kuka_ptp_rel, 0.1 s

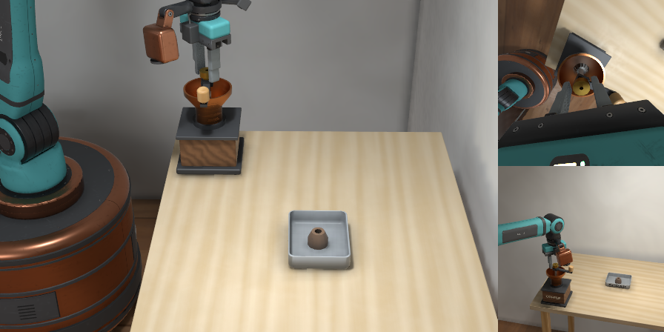R joints 0 4 92 0 83 106, 700 1 208, 0 0 -100, 96 -28 0, 38. Camera 1664 -1142 939, -51 67 -54, 81 59 -2

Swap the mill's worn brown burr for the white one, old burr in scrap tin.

PTP_REL {A1 -0.02, A2 -0.01, A3 0.08, A4 -0.09, A5 -0.12, A6 -11.85}
